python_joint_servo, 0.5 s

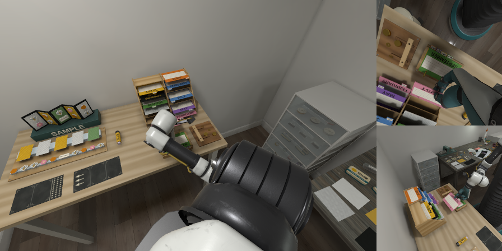R joints -1 24 114 4 -93 -133, 414 -433 120, 67 -60 -44, -33 30 -90, 0, tips 15 40 124, 24 52 125, 7 53 124, -10 41 58, -21 40 53. Torso joints 459. Base. Head -55 48. Camera 35 -69 710, 39 -55 -74, -82 -58 0
arm.servo_j([-0.016, 0.410, 1.990, 0.077, -1.628, -2.315])
arm.gripper.move(0.000)
arm.move_thumb(0.015, 0.040, 0.124)
arm.move_index(0.024, 0.052, 0.125)
arm.move_middle(0.007, 0.053, 0.124)
arm.move_ring(-0.010, 0.041, 0.058)
arm.move_little(-0.021, 0.040, 0.053)
torso.move(0.459)
base.move(0.000, 0.000, 0.000)
head.move(-0.956, 0.836)

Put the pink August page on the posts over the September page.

arm.servo_j([-0.332, 0.242, 2.136, -0.295, -1.356, -2.291])
arm.move_thumb(0.017, 0.052, 0.120)
arm.move_index(0.022, 0.047, 0.123)
arm.move_middle(0.006, 0.049, 0.122)
arm.move_ring(-0.010, 0.042, 0.056)
arm.move_little(-0.022, 0.042, 0.051)
